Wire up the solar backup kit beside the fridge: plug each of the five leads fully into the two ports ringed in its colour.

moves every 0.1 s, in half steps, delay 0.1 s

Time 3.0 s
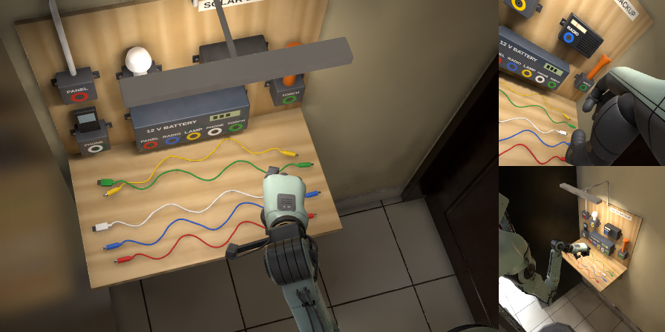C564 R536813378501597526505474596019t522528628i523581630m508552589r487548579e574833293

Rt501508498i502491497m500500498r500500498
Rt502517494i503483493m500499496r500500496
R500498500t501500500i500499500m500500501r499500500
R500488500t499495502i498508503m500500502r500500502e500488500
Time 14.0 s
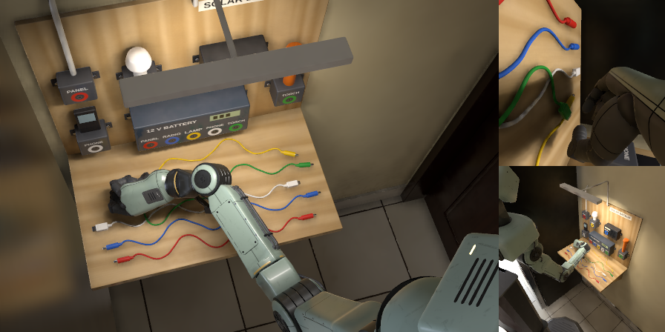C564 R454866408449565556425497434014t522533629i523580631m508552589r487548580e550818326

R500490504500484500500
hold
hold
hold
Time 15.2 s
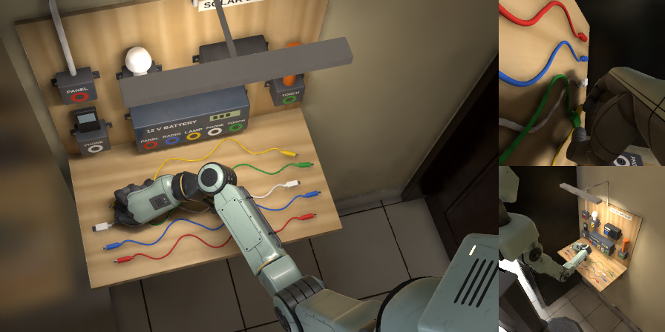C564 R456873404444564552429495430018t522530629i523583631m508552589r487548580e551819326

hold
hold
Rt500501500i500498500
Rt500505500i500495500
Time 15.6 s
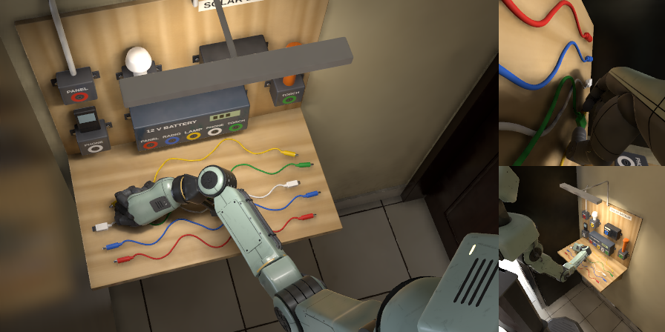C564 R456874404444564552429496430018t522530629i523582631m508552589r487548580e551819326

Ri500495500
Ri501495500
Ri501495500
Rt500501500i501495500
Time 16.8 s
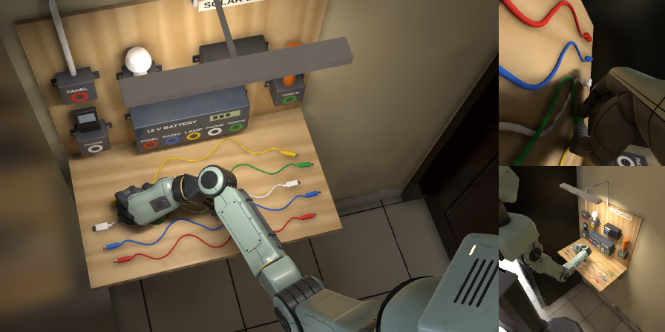C564 R456874404444564552429496430004t522538629i525568631m508552589r487548579e551819326

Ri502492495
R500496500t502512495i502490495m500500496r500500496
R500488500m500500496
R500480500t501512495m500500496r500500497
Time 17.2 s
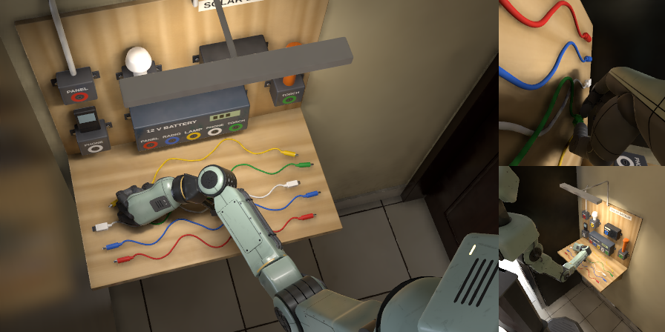C564 R456873404444564552429496430003t522538629i525568631m508552583r487548574e551819326

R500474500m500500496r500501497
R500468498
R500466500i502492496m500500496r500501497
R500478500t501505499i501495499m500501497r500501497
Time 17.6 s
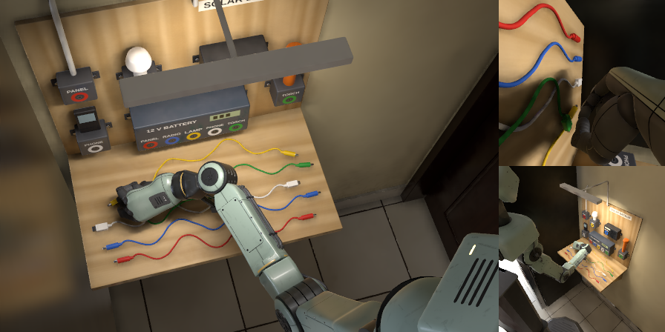C564 R456867404444564552429496430000t523546626i526561627m508552579r487549571e552819325

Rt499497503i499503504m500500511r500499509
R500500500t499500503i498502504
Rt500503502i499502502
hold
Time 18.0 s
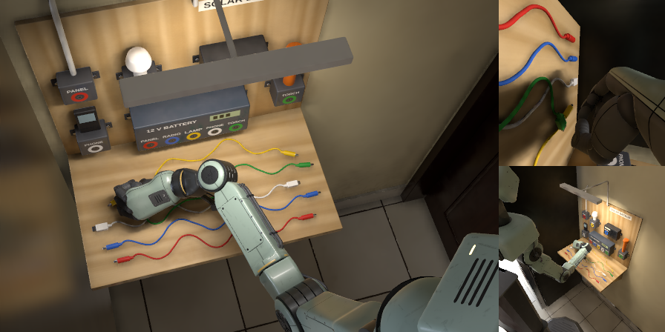C564 R456865404444564552429496430000t522545629i525563631m508552589r487548579e552819325

Rt500499500i499505500
R496498504t500495500i499508500
R493498511500502500500t500491500i499510499
R489498515t500489500i499511499
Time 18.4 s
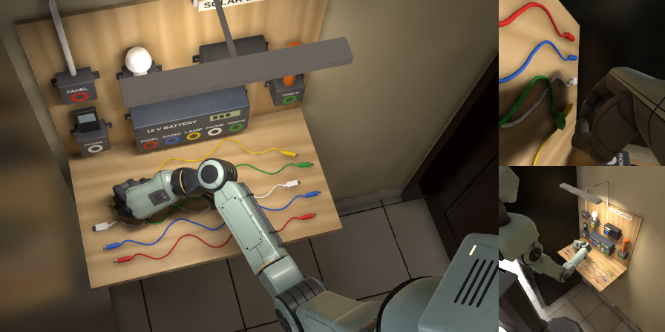C564 R455865405444564553429496430000t522542629i524570631m508552590r487548579e551819326

R487496515500502500500t500489501i499511500
R487494515t500492501i499508500
R491496515502502498500t500496499
R493496511
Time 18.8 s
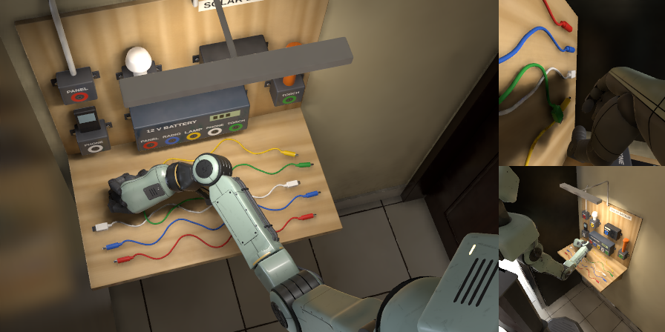C564 R453864408445564553428496431016t522532630i523581630m508552590r487548579e549817328

R496500506500502500500
hold
R500500500
hold
hold
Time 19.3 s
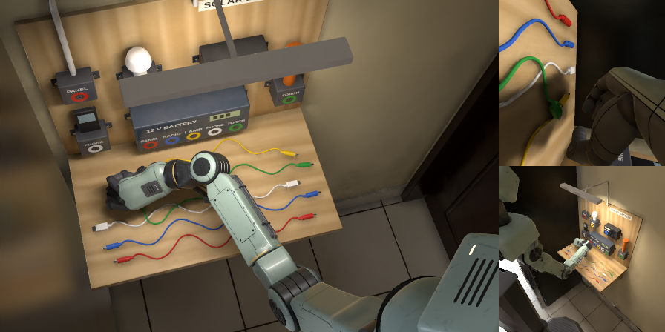C564 R452864410446564554427496432016t522531628i523581630m508552590r487548579e548817330

R506508494
R511518489500498500500
R515526485
R515530485
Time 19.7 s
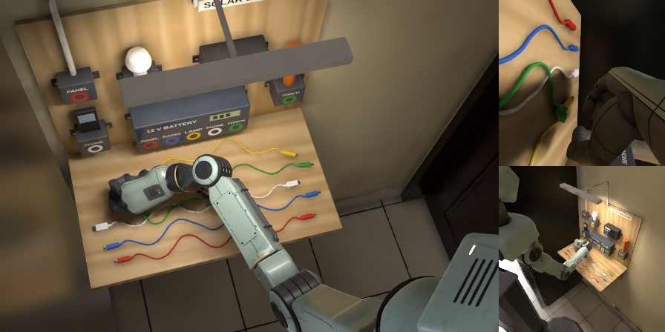C564 R454867408445564554428496431016t522531628i523582630m508552590r487548579e549817329

R511534489
R507532491500498500500
R504522496
R500514500
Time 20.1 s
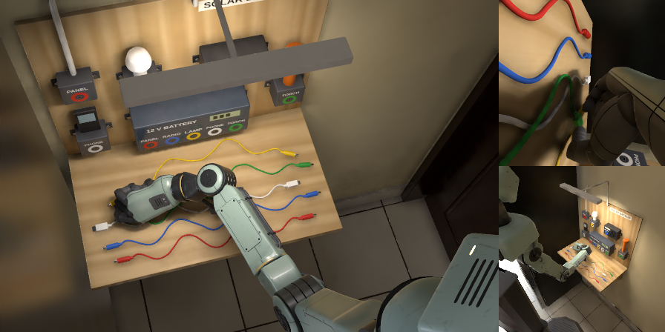C564 R456874405445564553428496430016t522531628i523582630m508552590r487548579e551818327

R500508500
hold
hold
Rt500503500i500497500
Rt500504500i500495500
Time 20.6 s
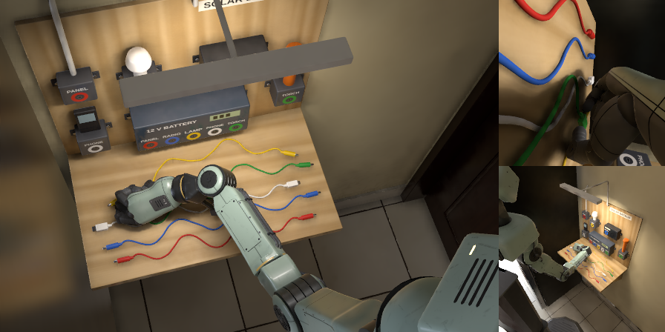C564 R456875405445564553428496430016t522532628i523581630m508552590r487548579e551818327

hold
Rt500503500i501495500
Ri501495500
Ri501495500
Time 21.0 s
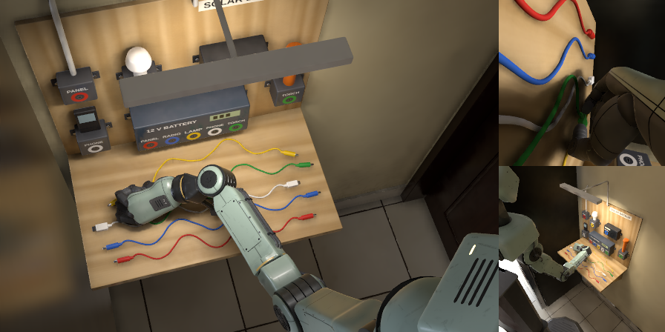C564 R456875405445564553428496430009t522536628i524576630m508552590r487548579e551818327

Rt500502500i500495500
Rt500503500i500495500
Ri500498500
Rt500502499i500497498m500500499r500500499
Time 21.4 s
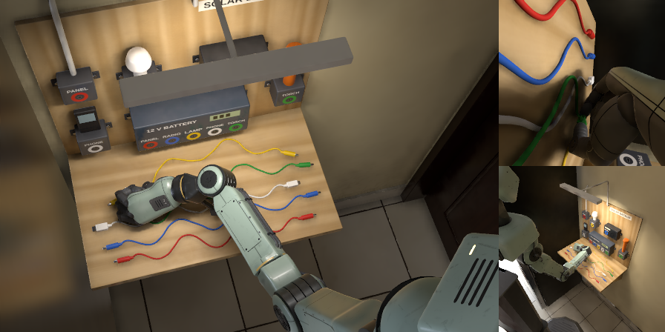C564 R456875405445564553428496430005t522537629i524571631m508552590r487548579e551818327

Rt500505497i501494496m500500496r500500497
Rt501509496i502491495r500500496
R500496500m500500496
R500490500t501509497i502490496m500500496r500500497
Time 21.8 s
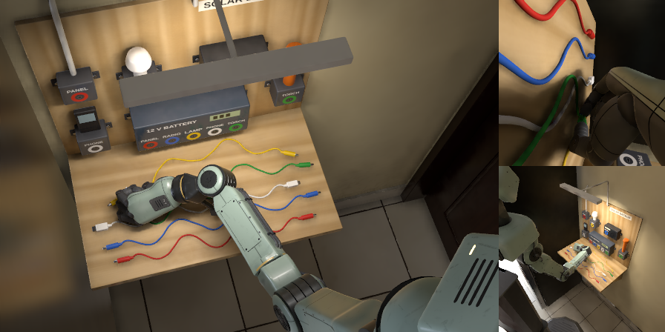C564 R456875405445564553428496430004t522539627i524570630m508552586r487548576e551818327

R500484500t501509497m500500496r500500497
R500478500m500500496r500500497
R500472500m500500496r500501497
R500464500i501490494m500500496r500501497
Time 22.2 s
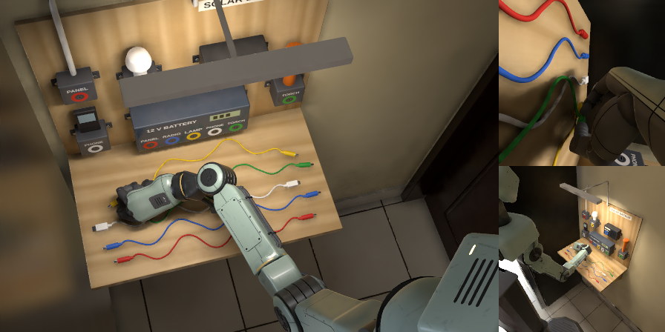C564 R456871406445564553428496430003t522539628i525570631m508553581r487548573e551819326

R500470500
R500486500m500501497r500501497
hold
hold
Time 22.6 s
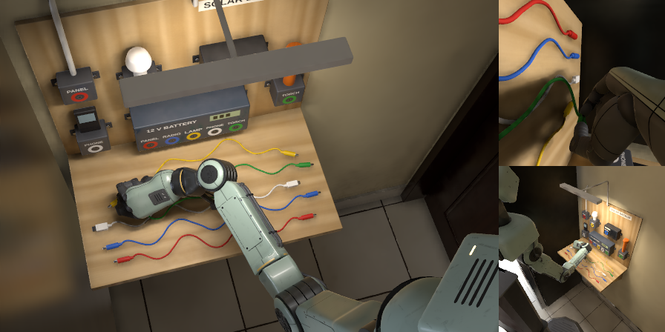C564 R456866405445564553428496430004t522539628i524570631m508553577r487550569e551819326

R518482505500504500500t502512495i503488493r499502499
R541466511500510500500t502517492i503484490
R565472513500514498500i503483490
R583486516500516498500t502518492i500482489
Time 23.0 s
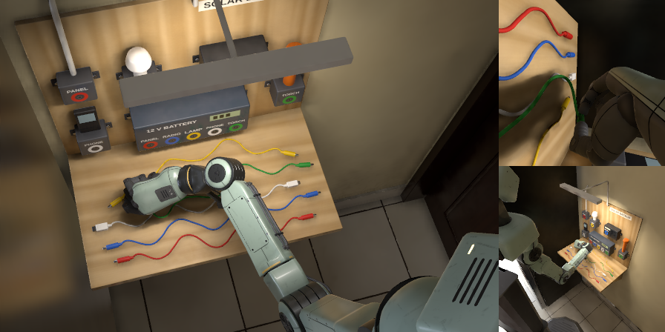C564 R462862407448565556425497434003t522540628i531569631m508554576r486552568e554820324

R591490518500516496500
R592488520500518494500
R590486520500518494500
R590486520500518494500
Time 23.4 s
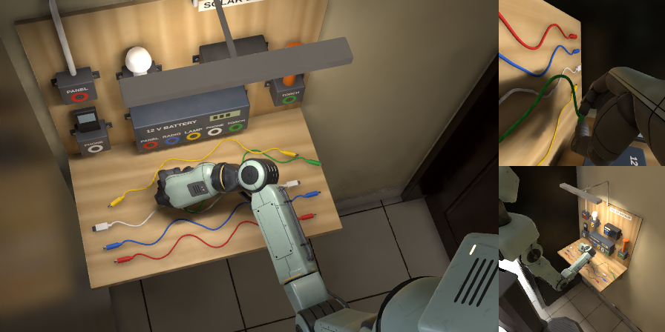C564 R483859411458566562417499444003t521540628i527570631m508554576r486552568e562824317

R592488522500520494500t505517491
R592488524500520494500
R592488520500522494500
R589486516500522494500
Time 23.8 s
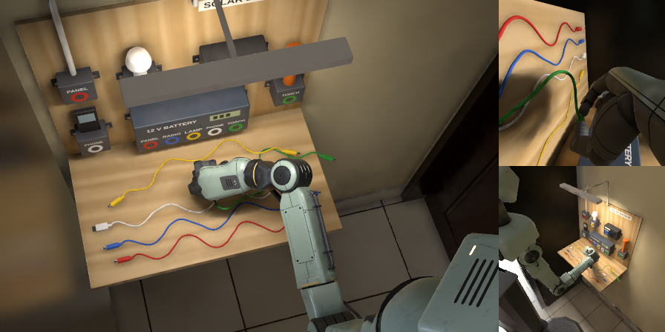C564 R504856416469568567410502457003t522540628i527570631m508554576r486552568e567825312

R581488514500520496500
R572488521502518496500
R544490529502514496500
R519494535500508498500
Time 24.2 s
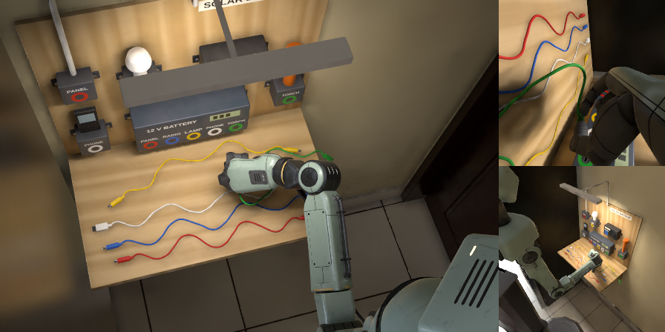C564 R522852421482568571404504471003t523540628i527570631m508554576r486552568e571826309

R504498526
R501500510
hold
hold
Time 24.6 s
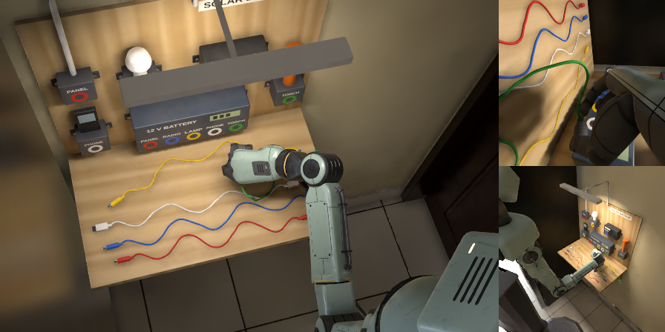C564 R523853424483569571404505472003t523540628i527570631m508554576r486552568e571825312

hold
hold
Rt504518492i501481488
hold
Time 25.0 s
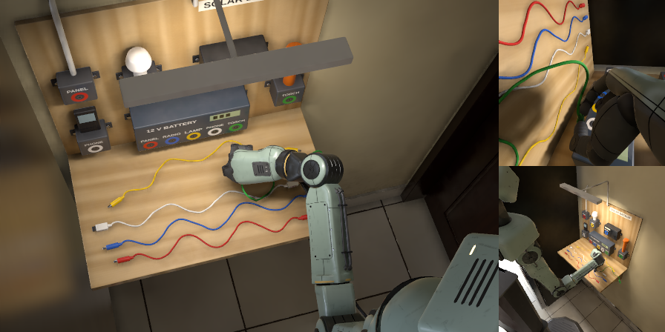C564 R523852424483569571404505472003t523540628i527570631m508554576r486552568e571826312

hold
R497498514502500506500
R494498528503500514500
R493500537503500518500
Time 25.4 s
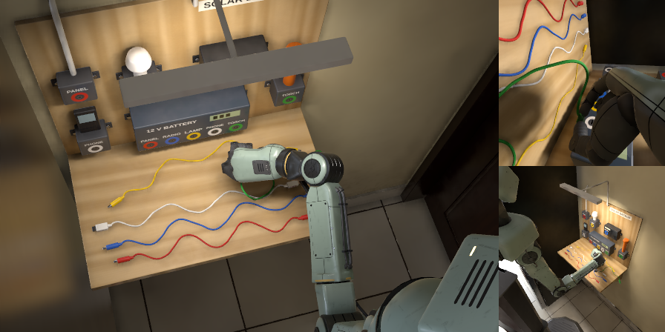C564 R522852427480567571404500472003t523539629i526570631m508554576r486552568e571825314

R491500541503500520500
R492500533503500512500
R496498524
R495500516
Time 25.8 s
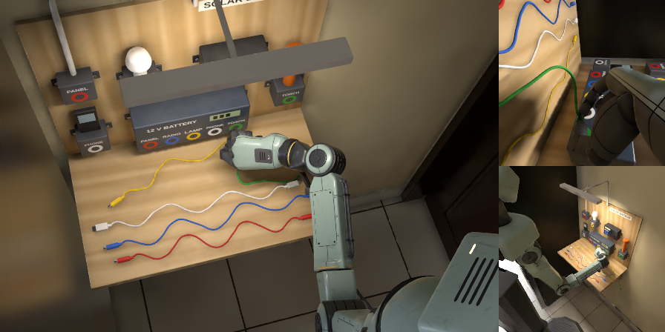C564 R520852435474563573404492472003t523539629i526569631m508554576r486552568e571824320

R495500512
R497498510
R499500510
R499500508
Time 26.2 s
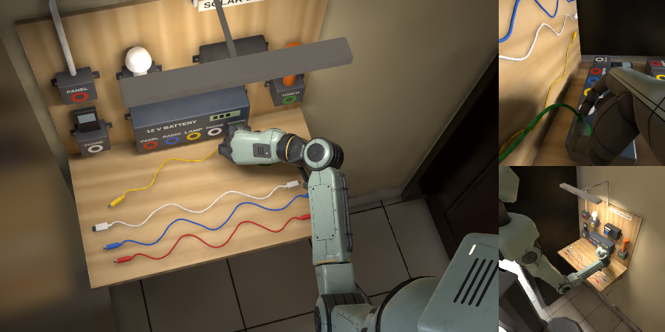C564 R520852437474563573404492472003t523539629i526569631m508554576r486552568e570823322

R496498506502500498500
R498498506502500496500
hold
hold
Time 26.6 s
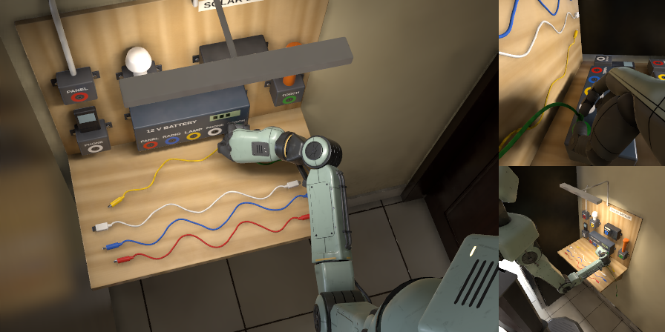C564 R519852438475563573404494472003t524539629i526569631m508554576r486552568e570822323

hold
hold
hold
hold
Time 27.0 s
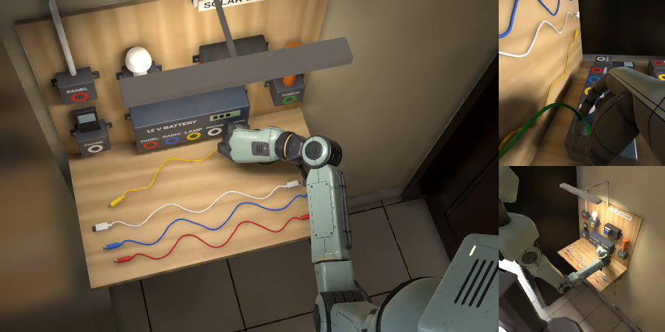C564 R519852438475563573404494472003t524539629i526569631m508554576r486552568e570822323

hold
R498500506500500498500t504521489i503479486
R499500510502498496500t505527485i504474481
R499500512502498496500t505528484
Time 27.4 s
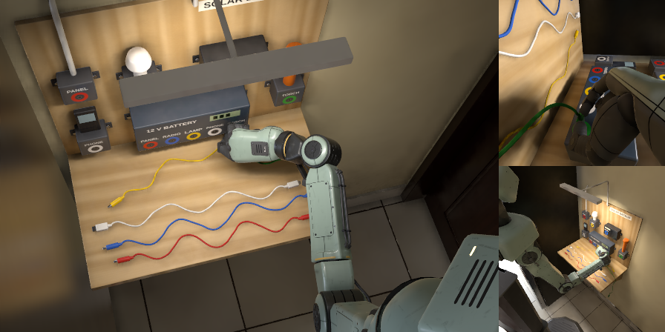C564 R519852438475564573404495471003t524539629i525570631m508554576r486552568e570822323

R499500514
R499500516
R497500518
R497502518t501527485
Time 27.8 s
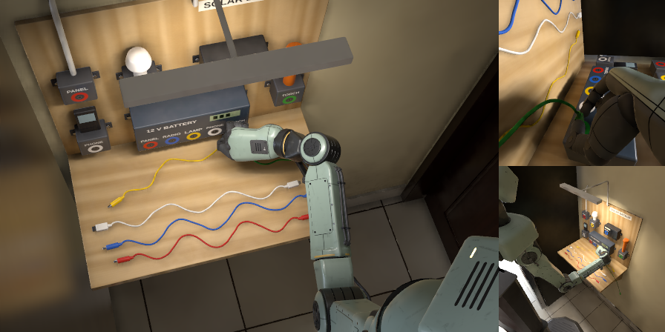C564 R519852439475564573404497471003t528540629i525570631m508554576r486552568e570822325

R497502516500500500500
hold
R501500510
Rt499527484
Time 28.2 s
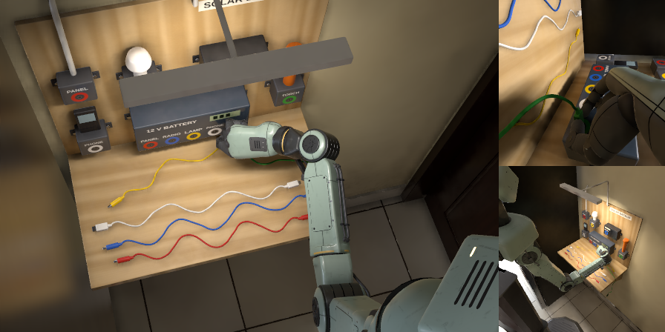C564 R518852440475564573405497470003t528540629i525570631m508554576r486552568e569821326

hold
hold
hold
hold
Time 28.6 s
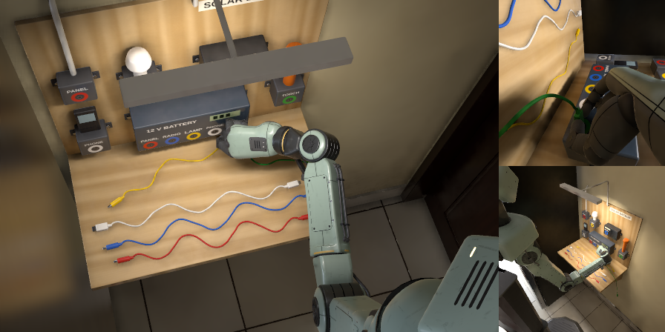C564 R518852440475564573405497470003t528540629i525570631m508554576r486552568e569821326

hold
hold
hold
hold
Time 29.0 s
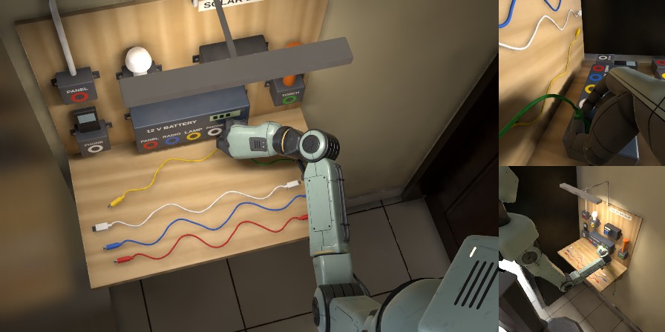C564 R518852440475564573405497470003t528540629i525570631m508554576r486552568e569821326

hold
Rt498527484i506473480
hold
hold
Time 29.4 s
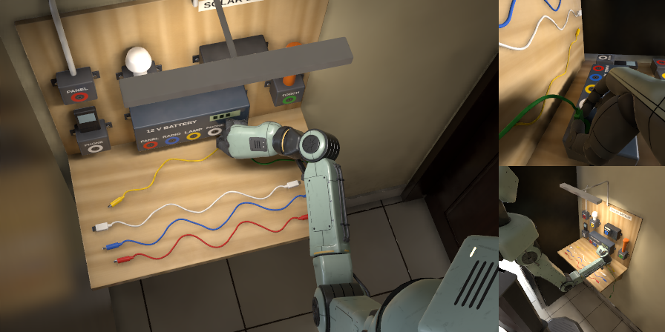C564 R518852440475564573405497470003t528540629i524570631m508554576r486552568e569821326

hold
hold
hold
hold
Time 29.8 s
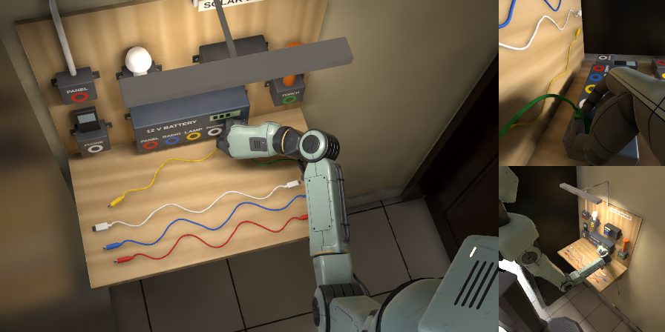C564 R518852440475564573405497470003t528540629i524570631m508554576r486552568e569821326

hold
Rt497527484
hold
hold
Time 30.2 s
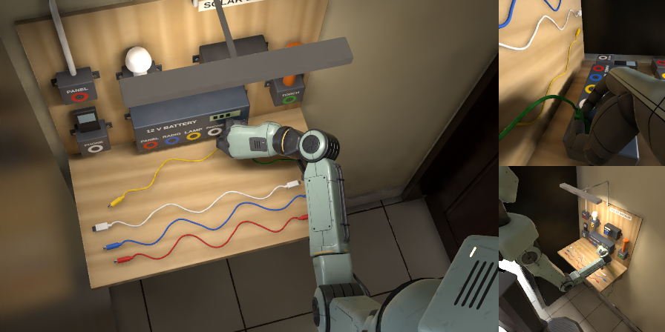C564 R518852440475564573405497470003t528540629i524570631m508554576r486552568e569821326

hold
hold
hold
hold
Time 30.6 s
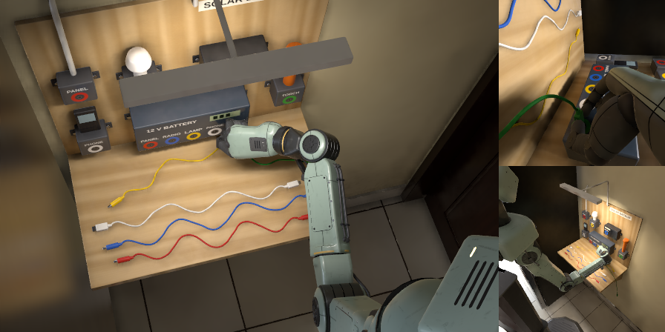C564 R518852440475564573405496470003t527540629i524570631m508554576r486552568e569821326

hold
hold
Rt496527483
hold
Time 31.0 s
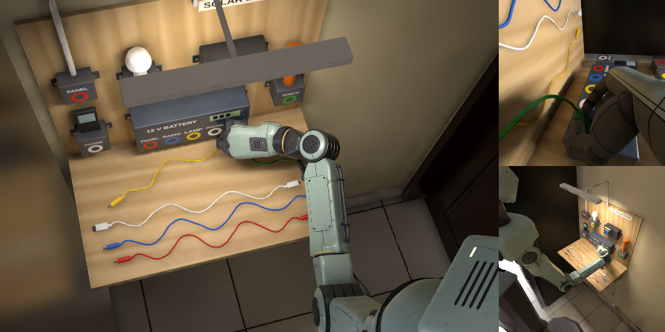C564 R518852440475564573405496470003t527540629i524570631m508554576r486552568e569821326

hold
hold
hold
hold
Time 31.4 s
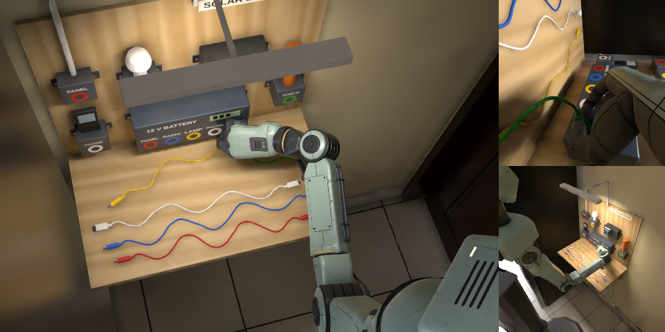C564 R518852440475564573405496470003t525540629i524570631m508554576r486552568e569821326

Rt498527484i506472478
hold
hold
hold
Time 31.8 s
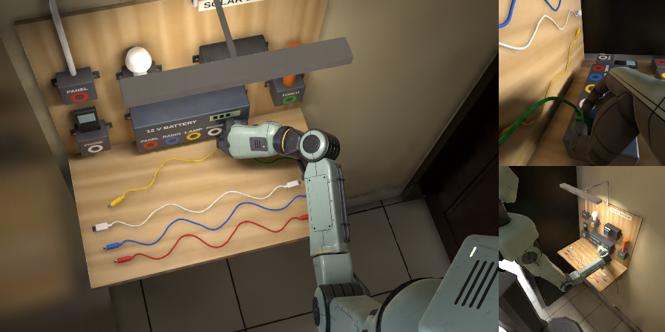C564 R518852441475564573405496470003t523540629i525570631m508554576r486552568e569821326

hold
hold
hold
R498500504
